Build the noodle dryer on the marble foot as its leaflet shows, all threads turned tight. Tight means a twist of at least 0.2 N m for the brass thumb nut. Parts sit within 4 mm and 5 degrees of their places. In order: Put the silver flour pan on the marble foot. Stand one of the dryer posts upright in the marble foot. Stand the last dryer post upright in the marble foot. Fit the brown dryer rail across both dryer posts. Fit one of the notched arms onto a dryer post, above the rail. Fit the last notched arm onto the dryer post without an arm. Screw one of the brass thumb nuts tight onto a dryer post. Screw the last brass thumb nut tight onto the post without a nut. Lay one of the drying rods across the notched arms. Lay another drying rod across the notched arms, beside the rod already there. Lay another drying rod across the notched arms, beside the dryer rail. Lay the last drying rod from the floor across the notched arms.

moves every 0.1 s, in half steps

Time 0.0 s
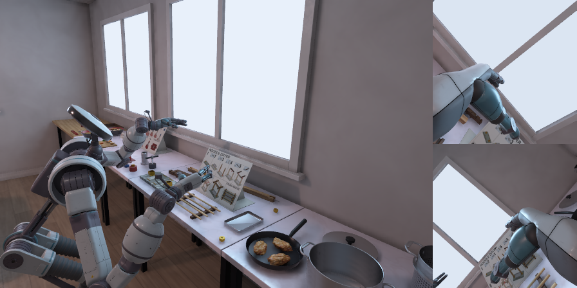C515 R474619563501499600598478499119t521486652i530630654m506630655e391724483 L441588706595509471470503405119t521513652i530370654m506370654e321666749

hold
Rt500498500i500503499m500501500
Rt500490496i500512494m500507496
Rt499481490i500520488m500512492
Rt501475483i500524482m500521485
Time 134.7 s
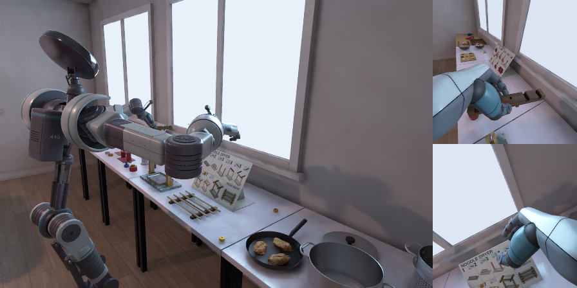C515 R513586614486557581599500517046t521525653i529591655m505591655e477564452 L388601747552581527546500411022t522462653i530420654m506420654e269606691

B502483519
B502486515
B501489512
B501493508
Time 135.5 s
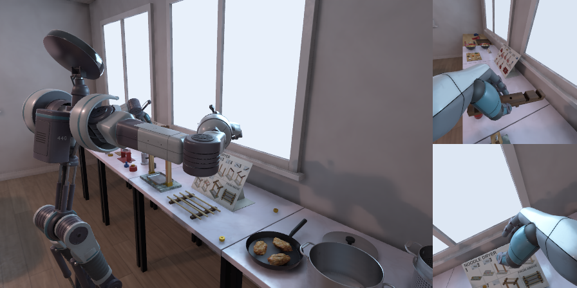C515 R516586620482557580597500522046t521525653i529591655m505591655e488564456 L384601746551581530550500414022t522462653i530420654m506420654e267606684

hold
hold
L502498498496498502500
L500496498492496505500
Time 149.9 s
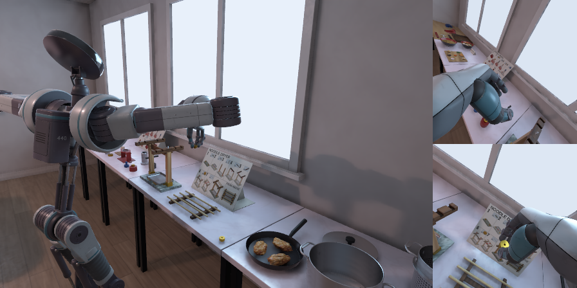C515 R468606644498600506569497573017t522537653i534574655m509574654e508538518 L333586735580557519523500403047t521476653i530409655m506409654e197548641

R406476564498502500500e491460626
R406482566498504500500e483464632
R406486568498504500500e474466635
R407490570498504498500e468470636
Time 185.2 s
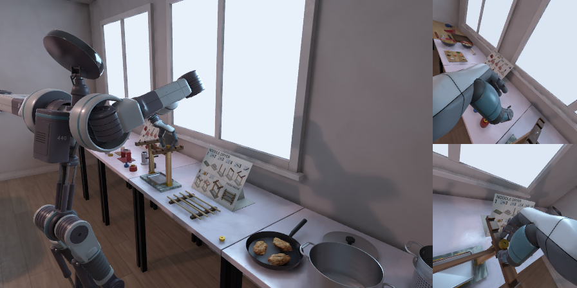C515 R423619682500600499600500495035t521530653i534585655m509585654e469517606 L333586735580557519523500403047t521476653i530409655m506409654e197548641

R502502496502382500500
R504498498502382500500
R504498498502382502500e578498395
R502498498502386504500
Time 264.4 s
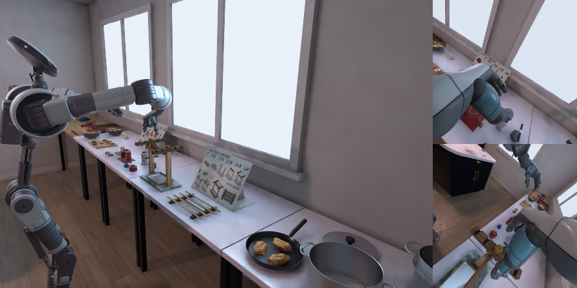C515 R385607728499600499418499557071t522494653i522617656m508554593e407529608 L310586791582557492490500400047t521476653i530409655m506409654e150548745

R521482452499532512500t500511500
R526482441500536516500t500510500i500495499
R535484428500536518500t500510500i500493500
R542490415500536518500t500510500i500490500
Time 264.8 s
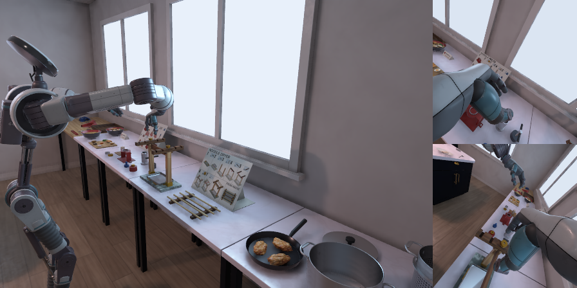C515 R390604717489599500435492575054t522507654i522609655m508554593e411527590 L310586790582557492490500401047t521476653i530409655m506409654e150548745

R546494405500536516500t500510500i500489500
R550496398502536516500t500509500i500489500e505502369
R553502394502534518500t500509500i500489500e498510367
R555510392500532518500t499509500i500489500
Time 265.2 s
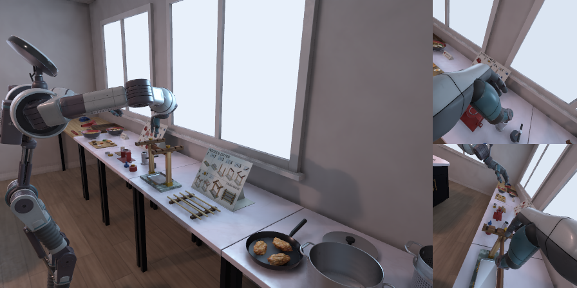C515 R399603697478597506457485589036t522518654i522596655m508554593e412528563 L310586790582557492490500401047t521476653i530409655m506409654e150548745

R557518394500530516500t500509500i501489500
R558522396500530516500t500509500i501489500
R558526398502530516500t500510500i501489500
R558528398502528516500t500511500i500494500
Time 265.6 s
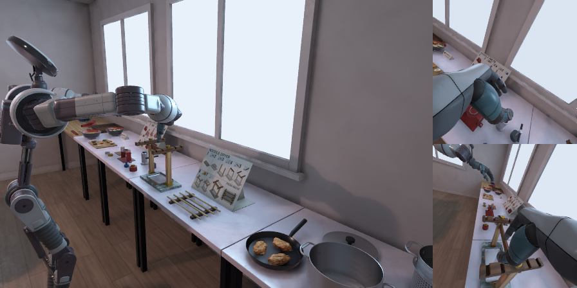C515 R410607675469594512480480596019t521529654i523582655m508554593e409534539 L310586790582557492490500401047t521476653i530409655m506409654e150548745

R556534398502526516500t500501499i500498499
R558536402500526516500t500507498i501491498m500500498
R558540404500526516500t500501500i500498500m500501500
R559544406502526516500t500503501e466532425
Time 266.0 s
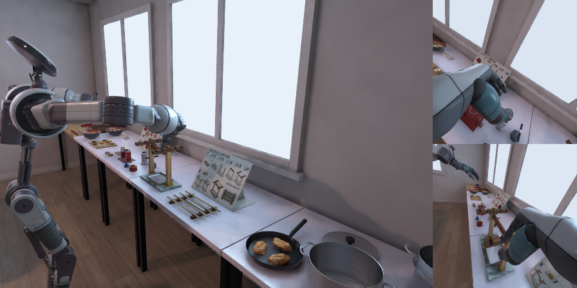C515 R422614655461590520500478598008t521536653i524575654m508554592e402543519 L310586790582557492490500401047t521476653i530409655m506409654e150548745

R559550406502526516500t500502501m500500501
R559552407502526516500t501507498i501493498m500500498
R557558410500528516500t500502499i500501500m500499500
R555562412500528516500
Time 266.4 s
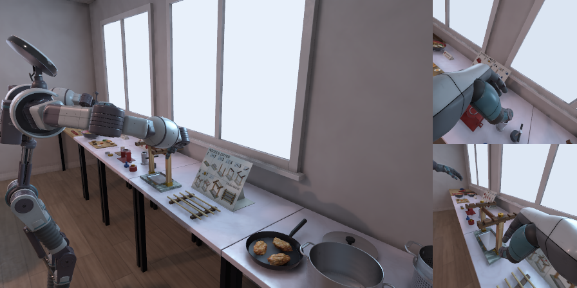C515 R433624636456585529522478595003t522541652i524573654m508554592e396550506 L310586790582557492490500401047t521476653i530409655m506409654e150548745

R556566416502528518500m500500501
R556570418502528518500
R554574422502528520500
R553578426500530520500
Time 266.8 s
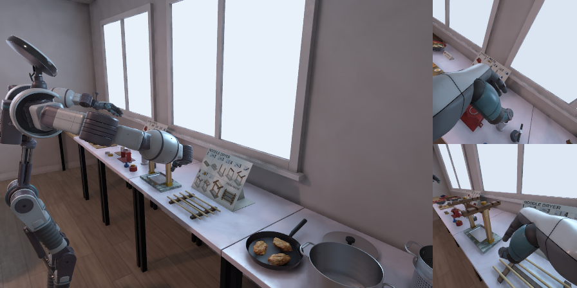C515 R444638620452578540543481589007t522539653i524578655m508554593e391556500 L310586790582557492490500400047t521476653i530409655m506409654e150548745

R551584432500530520500
R550586439500532522500e505518508
R543590449500532522500e512520517
R538590458500532524500
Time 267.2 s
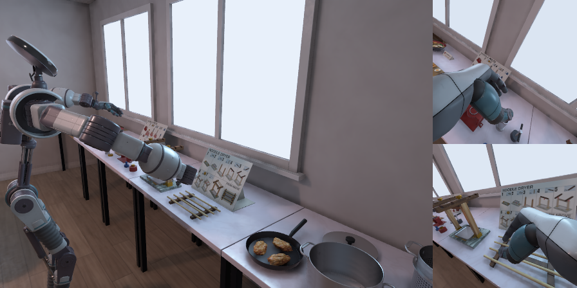C515 R454655607450570551563490577007t522539653i524578655m508554593e392560502 L310586790582557492490500400047t521476653i530409655m506409654e150548745

R531588471500532524500
R524584479500532524500
R517574490498530522500
R512562495498524518500
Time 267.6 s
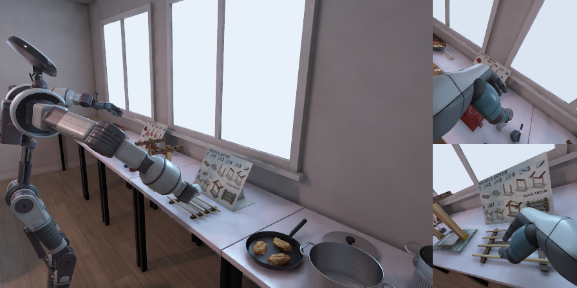C515 R459672603450561562579502561007t522539653i524578655m508554593e395567506 L310586790582557492490500400047t521476653i530409655m506409654e150548745

R506544501499518512500
R502528500501512508500
R500514500500506504500
hold
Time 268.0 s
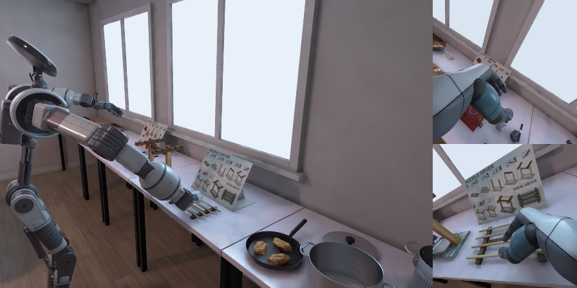C515 R460678603452557567584508554007t522539653i524578655m508554593e396570508 L310586790582557492490500400047t521476653i530409655m506409654e150548745

hold
hold
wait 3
R500502502
hold
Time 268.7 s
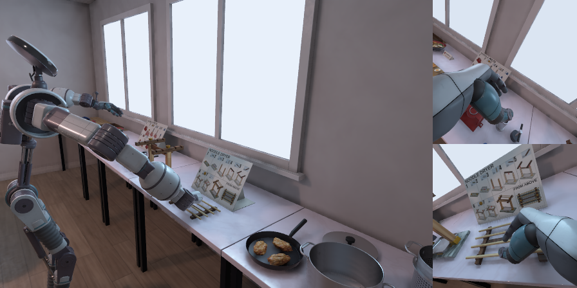C515 R460679603452557567584508554007t522539653i524578655m508554593e396570509 L310586790582557492490500400047t521476653i530409655m506409654e150548745

hold
hold
R496504500
R490512503
R487522507498498502500
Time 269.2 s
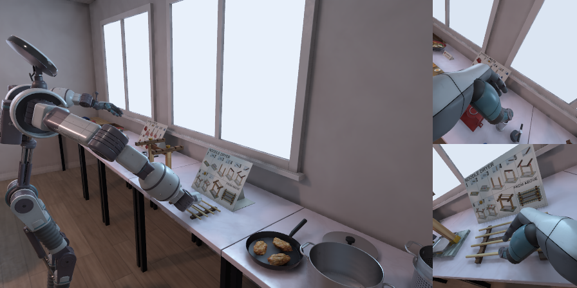C515 R459680604452557567584508554007t522539653i524578655m508554593e396570509 L310586790582557492490500400047t521476653i530409655m506409654e150548745

R487530513
R489536515
R489538515
R495532513
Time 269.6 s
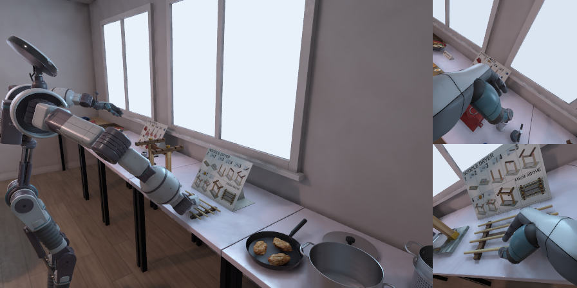C515 R457687607451557566583509554007t522539653i524578655m508554593e397574512 L310586790582557492490500400047t521476653i530409655m506409654e150548745

R497526508
R500518502
R498520500
hold
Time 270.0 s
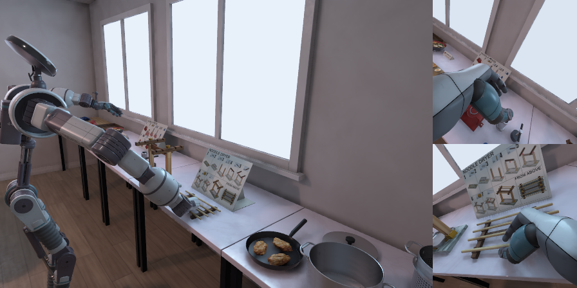C515 R456689607453558566584507554007t522539653i524578655m508553591e398576513 L309586790582557492490500401047t521476653i530409655m506409654e150548745

hold
Rm501502503
R500512502
hold
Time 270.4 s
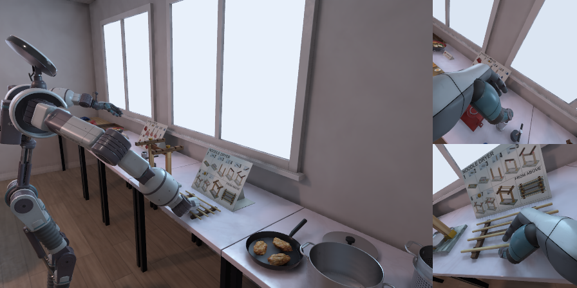C515 R457689607453559566584507554006t522539653i524578655m509553591e398576513 L309586790582557492490500400047t521476653i530409655m506409654e151548745

hold
Rm500503504
hold
Rm500503505
Rm499504505
Rm499504506
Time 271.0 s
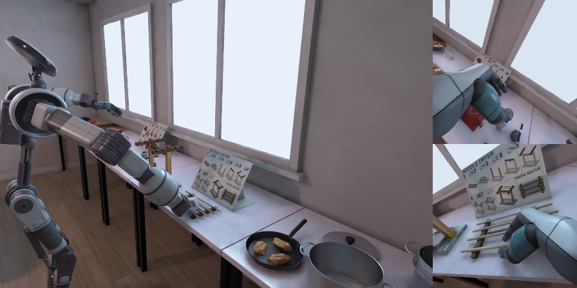C515 R456689607453559566584507554007t522539653i524578655m509553591e398576513 L309586790582557492490500400047t521476653i530409655m506409654e150548745

R502514504e512504521
R503516506503496506500e513508525
R505520506503496508500
R503522506m500504507
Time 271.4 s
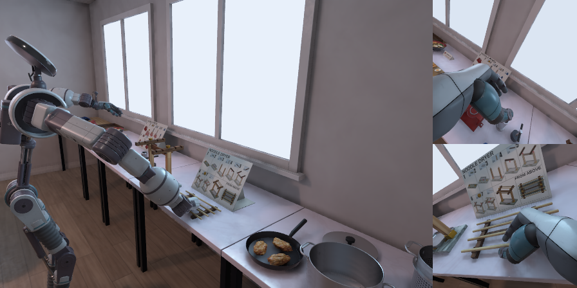C515 R457689607453558566584508554007t522539653i524578655m508553591e398576515 L309586790582557492490500401047t521476653i530409655m506409654e150548745

R503522506503496508500
Rm500505507
Rm500505508
hold
Ri500499500m500503505
Rt500503500i500496500m500502503
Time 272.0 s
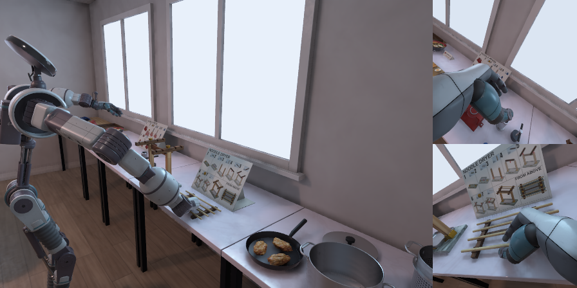C515 R457689607453559566584507554007t522539653i524578655m509553591e398576515 L309586790582557492490500400047t521476653i530409655m506409654e150548745

Rm500501502
Ri501495500
Rt500503500i501495500
Rt500498500
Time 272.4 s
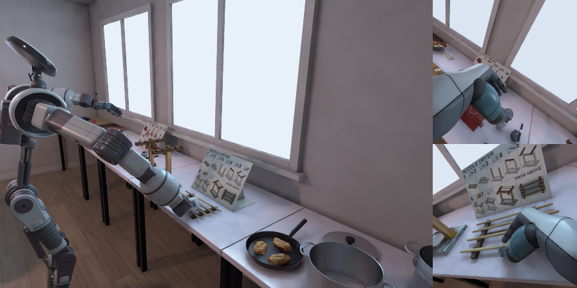C515 R457690607453558566584507554001t522541653i524573655m509552590e399576515 L309586790582557492490500400047t521476653i530409655m506409654e150548745

Ri500495500
Rt500498500i500495500
Ri500495500
Rt500502500i500498499
